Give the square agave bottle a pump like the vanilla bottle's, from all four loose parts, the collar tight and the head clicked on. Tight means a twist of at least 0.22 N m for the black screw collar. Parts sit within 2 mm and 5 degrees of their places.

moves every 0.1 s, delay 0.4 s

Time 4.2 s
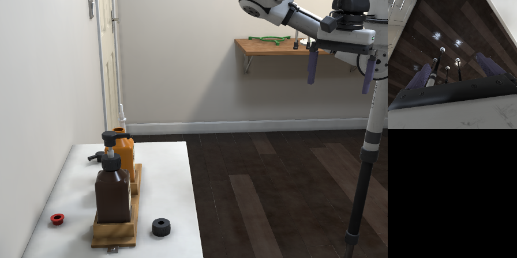C521 R583570499495600498414497551110e547528581

hold
B502498500
B507493500
B513486500
B520479500
B526473500
B531468500
B534464500
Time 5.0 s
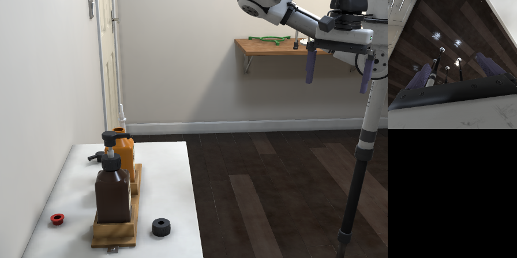C521 R581570500495600498414496551110e546527582

B537461501
B538460501
B539460500
B538460500
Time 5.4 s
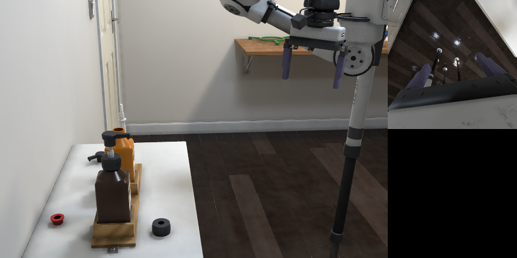C521 R568570511495600498414497551110e534527592

B536462500
B532466500
B528471500
B522477501
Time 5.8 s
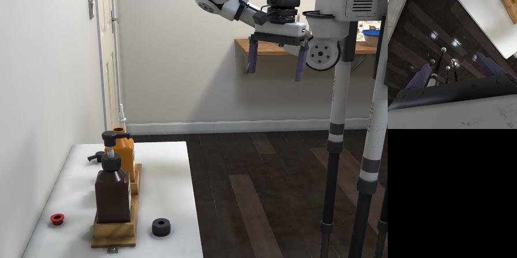C521 R549570526495600498414497551110e516528607

B516483500
B510489500
hold
hold
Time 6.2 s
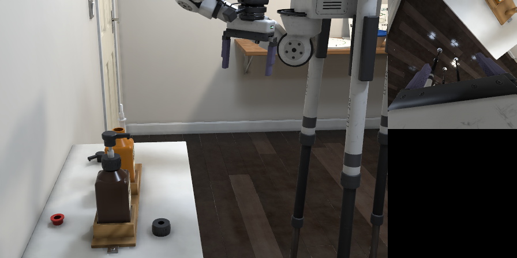C521 R535570539495600497414497551110e500528620

hold
hold
hold
R487506495499501500460
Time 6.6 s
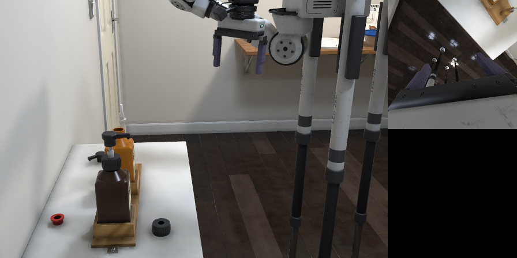C521 R531570543495600497414497551110e495528625

R474513489498501501460
R463519485496502502460e495515504
R457521483495503503500e495516505
R453521482495503503500e495517504
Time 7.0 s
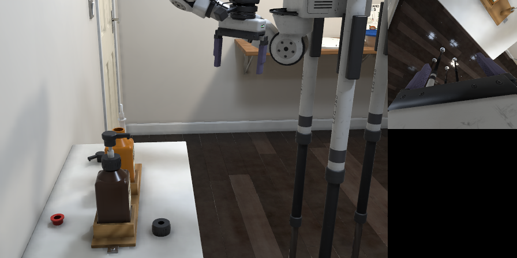C521 R530570542495600497414497551110e495528624

R451522482495503503460e495517503
R449521483495503503470e495517503
R448519484494503504500e495518502
R448518486494503504500e496516501
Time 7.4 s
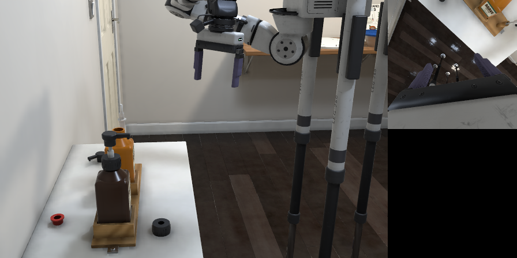C521 R514579535492599492416497554093e493534626

R447517487495503504500e496516500
R446517487495504504500e496515499
R447517487495504503500e495517495
R447518487495503503500e495517494
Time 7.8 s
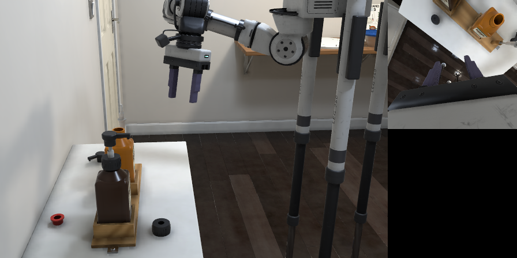C521 R492587528487598486418498558056e490542626

R448520486495503504500e495517491
R449521484495503504500e495517488
R451523482495503504500e495518485
R453527480495503504500e495518481
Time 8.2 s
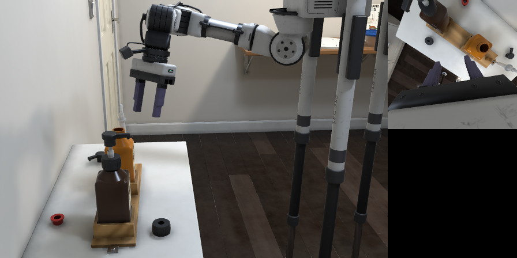C521 R469595523483596480421499562056e488548625

R455530479495504504500
R458532477495504505500
R462534475495503505500
R465536474495503504500
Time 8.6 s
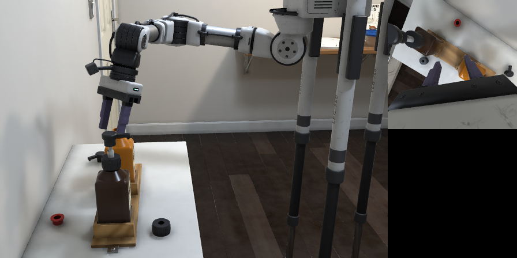C521 R448605515477594474424499565056e486556619

R467539474495504504500
R471540475495504504500e502522470
R475539477496503504500e504520471
R481534483496502504500e503519476
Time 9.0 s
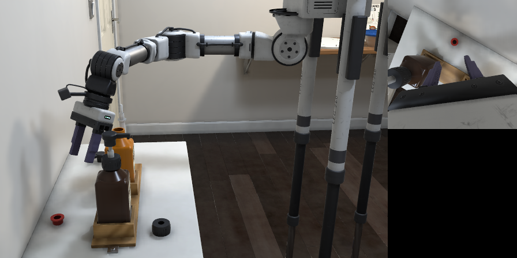C521 R431619506470591470427499569056e484565608

R488529488497502503500
R494518493
R498509497
hold
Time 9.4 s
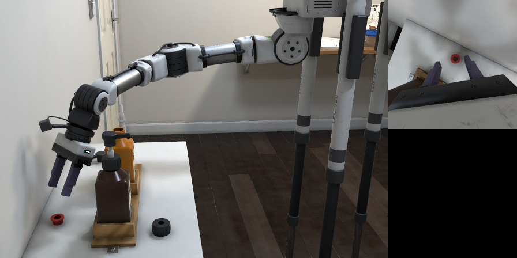C521 R419636496465587466430500572056e485575595

R500501500
hold
hold
hold
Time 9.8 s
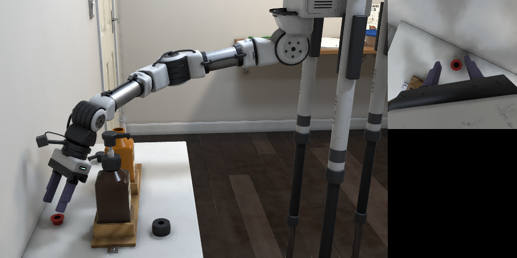C521 R417642493463586465431500573056e487580590

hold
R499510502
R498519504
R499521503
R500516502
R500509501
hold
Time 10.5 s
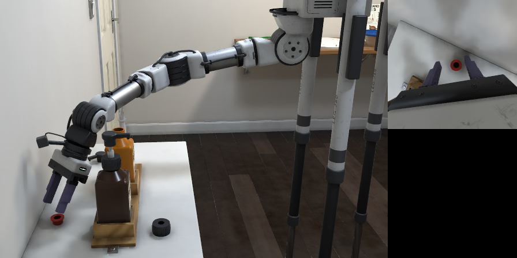C521 R417644494462586465431500573056e487581590

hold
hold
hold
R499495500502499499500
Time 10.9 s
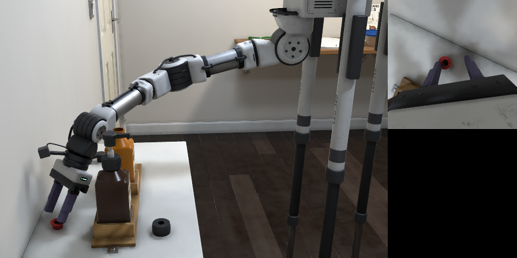C521 R417650494462585464431500573056e488585590

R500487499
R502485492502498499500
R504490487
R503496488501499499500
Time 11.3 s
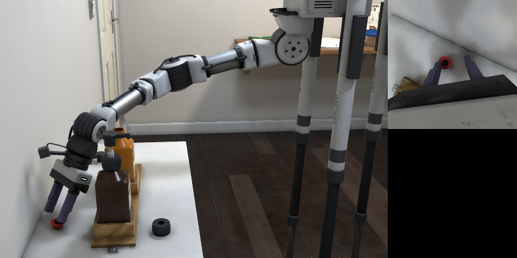C521 R417650494463585464431501573056e488585591

R501500493
R501500497
hold
R500500500
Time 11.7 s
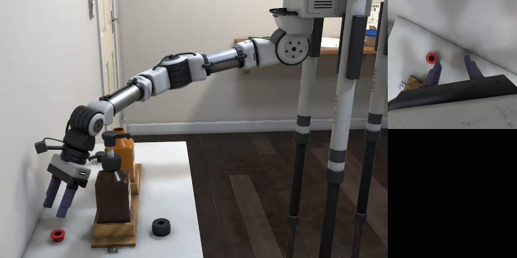C521 R417645491465587465430500571056e488582587

hold
hold
hold
R503500491501500499500
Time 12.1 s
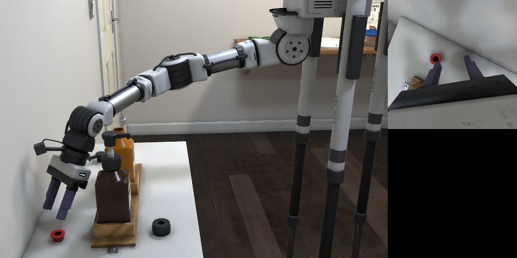C521 R418645490465587466429500571056e488582585

R505501483502500497500
R507501477503499497500
R507502476503499497500
R506505480502500498500
R504509487502500499500
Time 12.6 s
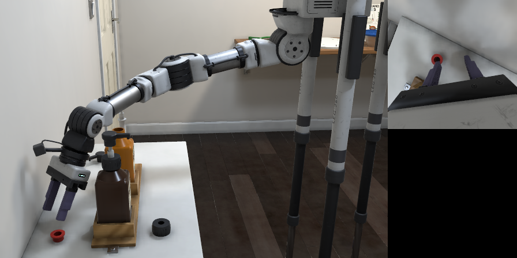C521 R419645487466588466429500571056e488582583

R502510493
R501510497
R500509500
R500508500
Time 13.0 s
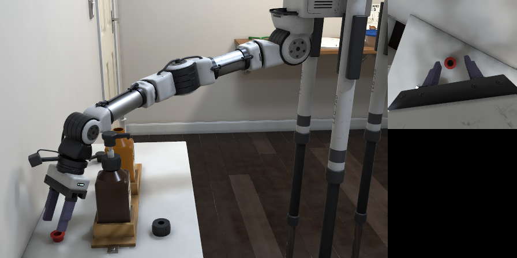C521 R421646478470590470429500570056e493581569

hold
hold
R500500500
hold
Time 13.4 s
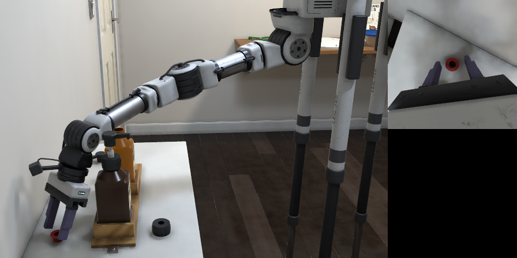C521 R422650477470591470429500570056e495583565

R500501500500500500460
R500500500500500500460
R500500500500500500460
R500500500500500500460
R500500500500500500464
hold
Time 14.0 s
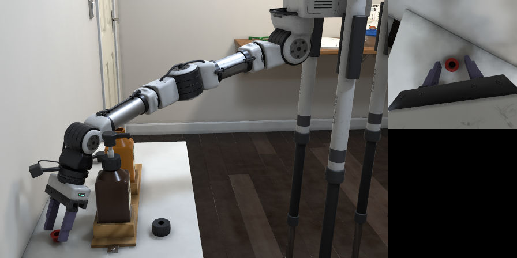C521 R422651477470591470429500570056e496584564

R500498500
R500485500e495489504
R500470500
R500457502500501500500
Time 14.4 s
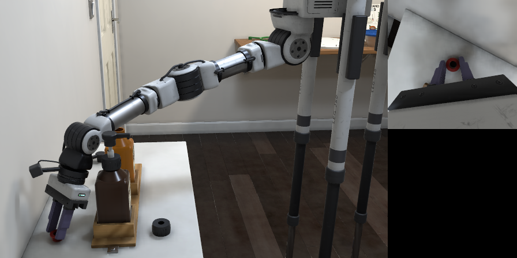C521 R422651477470591470429500570032e496584564

R502450504500502499500
R504447507500503500500
R506447509500504500500e490471518
R508448512500505500500e491470521
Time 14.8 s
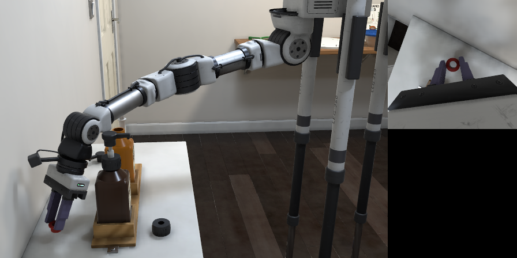C521 R422643477470590470429500570032e494580566

R510449516500505499500e492471521
R513451520501505499500
R515453524501505500500
R518459529500505500500
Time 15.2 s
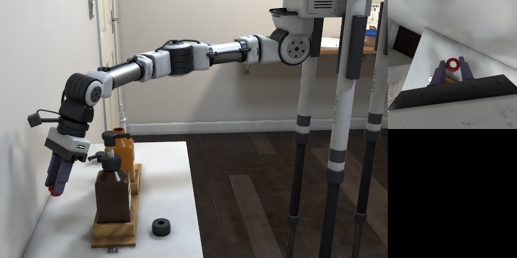C521 R424620480468590471433500574032e489569574

R520464534500505500500e497479540
R522474539500504500500e498482543
R524485544500504499500e500488548
R524497547500505499500e502494550
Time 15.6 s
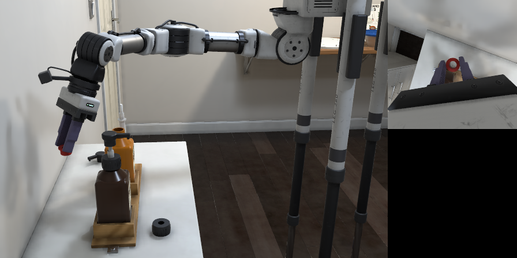C521 R430600489466590474439500579032e486558585

R524506548500505499500e505499551
R523511548501505499500
R522512547501505500500
R521512544500504500500
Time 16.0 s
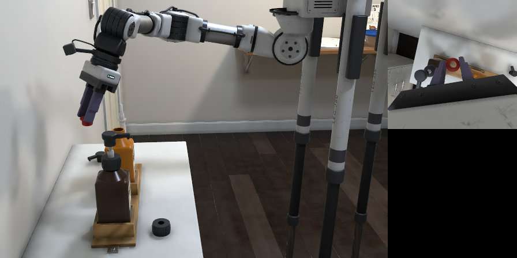C521 R439590507464590476444500583032e485550605

R518512540500503499500e513503541
R514509532500502499500e512501532
R510507523
R506504513
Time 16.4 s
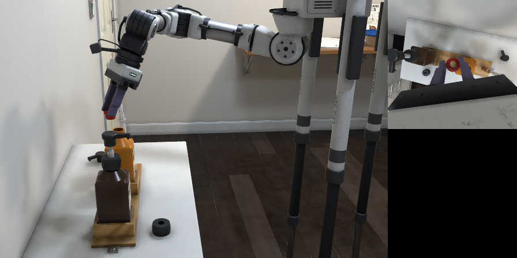C521 R449595527462590479451499587032e488551626

R502502506
hold
hold
hold
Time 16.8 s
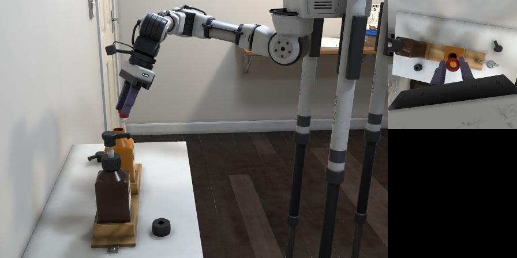C521 R454598540463590480453500588032e493552640

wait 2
R494505495
R489509490
R489513489
R492514493
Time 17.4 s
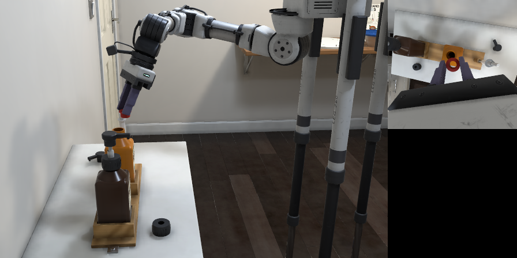C521 R455599541463591480453500588032e493552642

R496513496
R498511498
R499510500
R500509500
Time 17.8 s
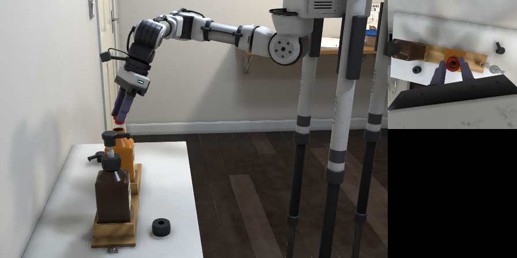C521 R451603537463591480453500588032e492554638

R500506500
hold
hold
R500500500500500500515
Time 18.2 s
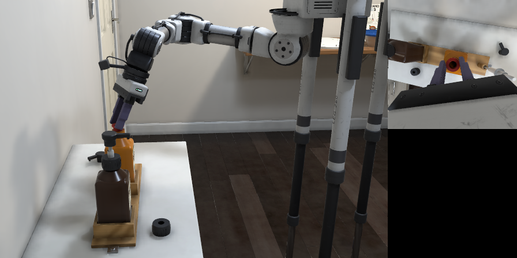C521 R450608537463591480453500588032e491557637

hold
hold
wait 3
R500499500
R500494501
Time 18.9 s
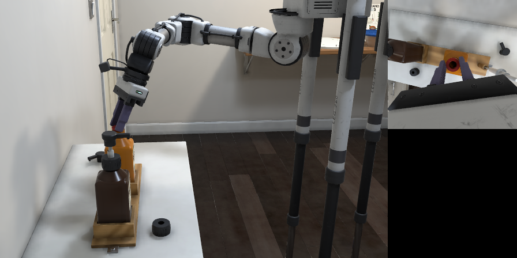C521 R450609536463591480453500588037e491558637

R501487501500501501500
R503481504499502503500
R506477507498503504500e506485510
R512475514497504505500
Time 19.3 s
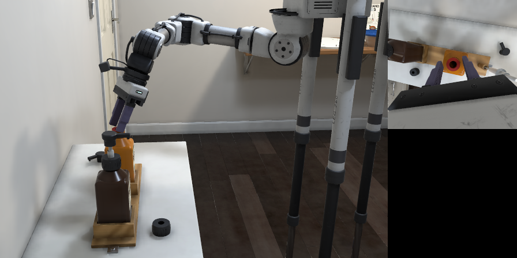C521 R450608536463591480453500588047e491558637

R518475522497505506500
R522482530497505507500
R523490535497505508500
R520500538497506507500
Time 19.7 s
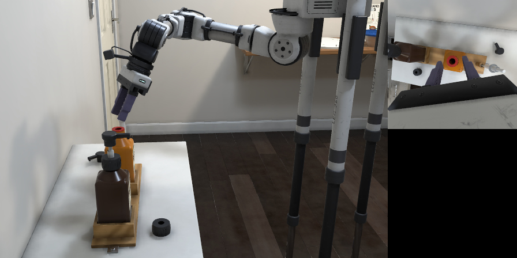C521 R452600539458588479456500590047e492554640

R513509538498506507500
R503518536498505507500
R495523533498505507500
R490522525498504506500
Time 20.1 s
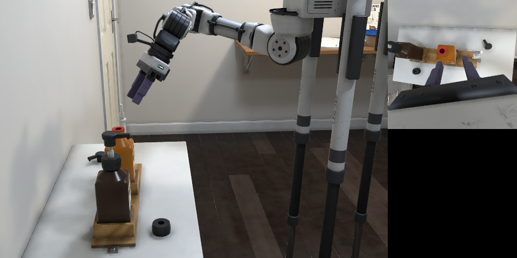C521 R461593552447582478462500593047e500551653

R488518516499503504500
R490511508499502502500
R494505503e501501500
R497502500e499498498
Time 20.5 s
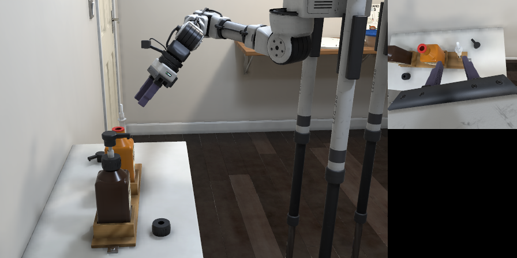C521 R462601567438576480470500595047e511557667

hold
hold
hold
hold
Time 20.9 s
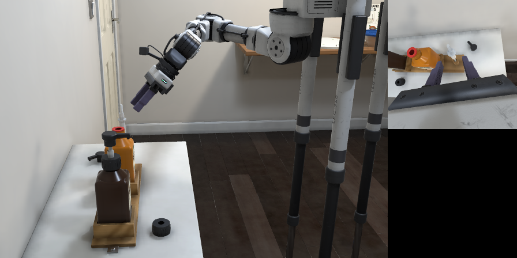C521 R458605570435574481472500596047e514561671

hold
R492504498500500500493
R484508495
R480510493
R481509494
R485507496
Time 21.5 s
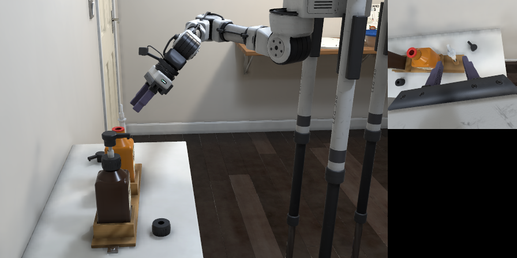C521 R458605570435574481472500596047e514561671

R490505497
R495502498
hold
hold
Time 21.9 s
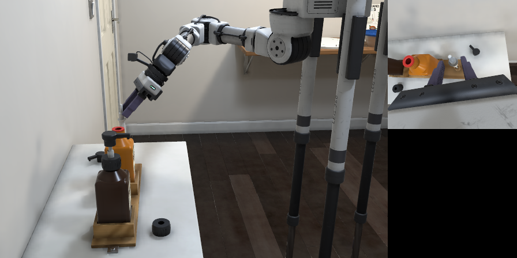C521 R450609567435574481472500596040e510563667

hold
R500500500
R500500500500500500460
hold
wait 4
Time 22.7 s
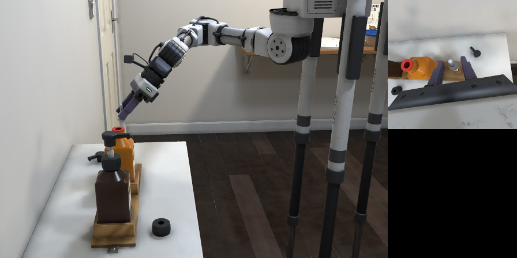C521 R448610567435574481472500596040e509564666

hold
hold
R500493500
R500480500
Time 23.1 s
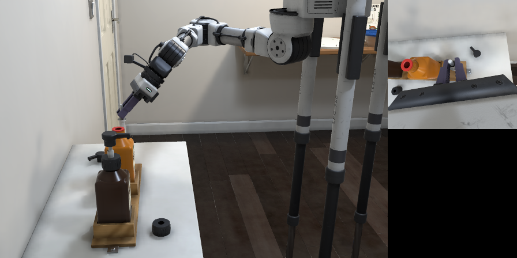C521 R448610567435574481472500596013e509564666

R500466500
R500457501
R501452498500499500500
R501450493500496500500
R501451486500494500500
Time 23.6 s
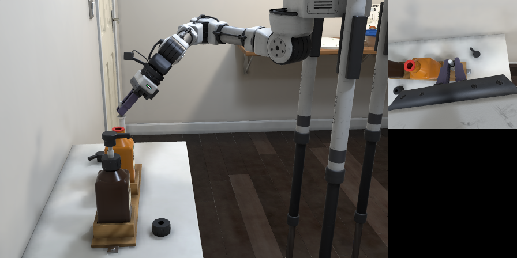C521 R448606567435573481472500596013e509562666

R502454478500493500500e493475485
R502458470500493500500e489474479
R502463463500493500500
R503471460500493500500
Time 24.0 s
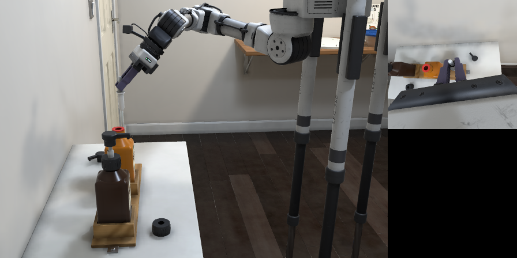C521 R448586566435573479470500595013e510552665

R502480461500494500500
R501488466500495501500
R501494473500496501500
R501497483
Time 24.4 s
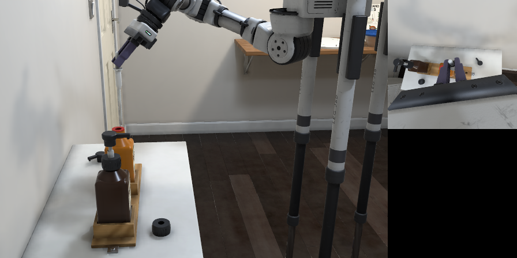C521 R449568553438574473460500592013e505541657

R500499493
R500500498
hold
hold
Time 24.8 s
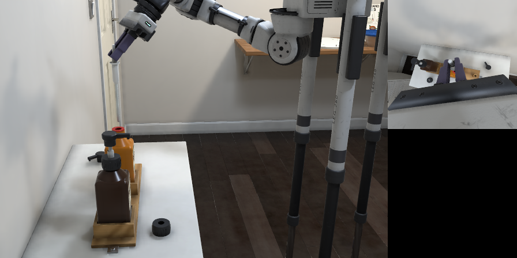C521 R450562539440574468453500588013e499538645

R500509500e501501502
R501518500
R501526500
R500532500
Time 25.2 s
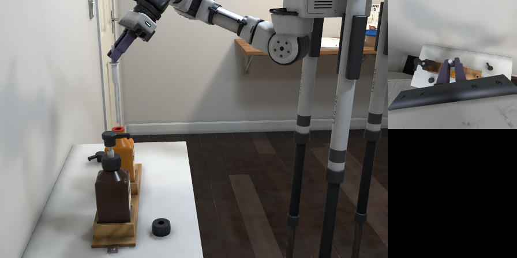C521 R450561536440573468453500588013e498537643

R500536499
R500538499
R500536500e497516503
R500532500e498513503
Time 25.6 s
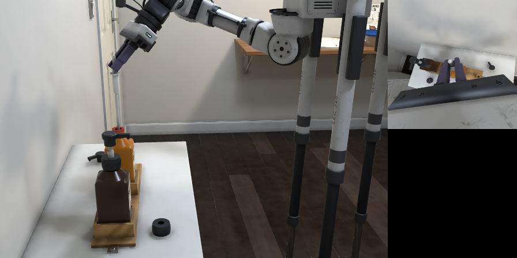C521 R450570537440573468453500588013e498540644

R501528500e498513502
R500525500e498514501
R500523500e499511502
R500523500
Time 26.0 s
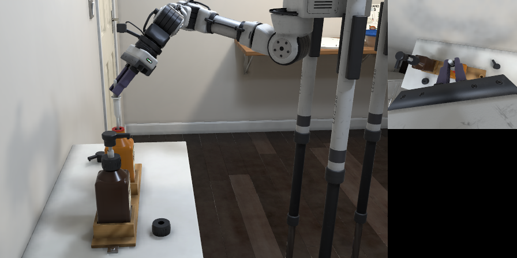C521 R450586536440573468453500588013e496547645

R500523500
R500521499
R500517499499500500500
R501513500
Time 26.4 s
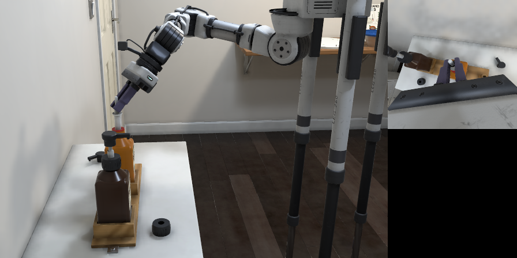C521 R450597537440573468453500588013e495553646

R500507501
hold
hold
R500502500501500499540
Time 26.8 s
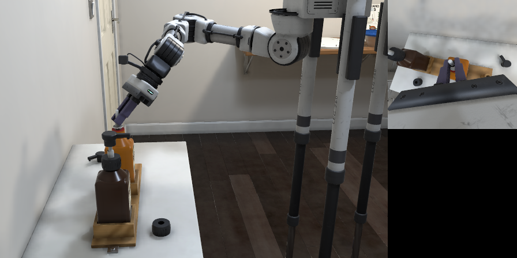C521 R450605536440573468453500588013e495558646

R500502500501500499540
R500502500500500500540
R500502500500500500540
R499500500500500500540
R500499500500500500527
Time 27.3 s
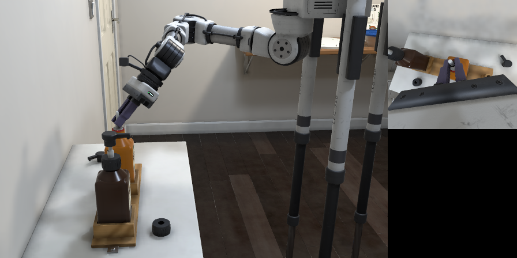C521 R450606536440573467452500588013e495559646

hold
R500500501
hold
hold
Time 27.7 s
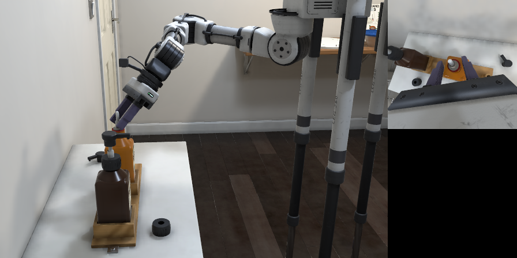C521 R450606536440573468452500588051e495559646

R504495502
R510485505
R517479505500499500500
R524480500500498500500
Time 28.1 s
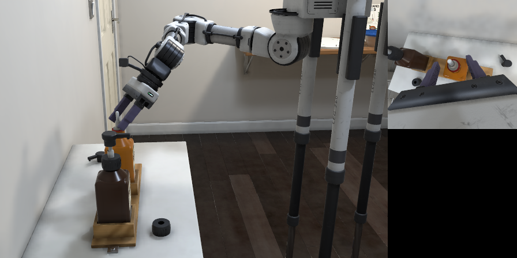C521 R450606537440573468452500588064e495559646

R531486491500496499500
R538494479501494499500
R540504470501494499500
R536515463501494499500
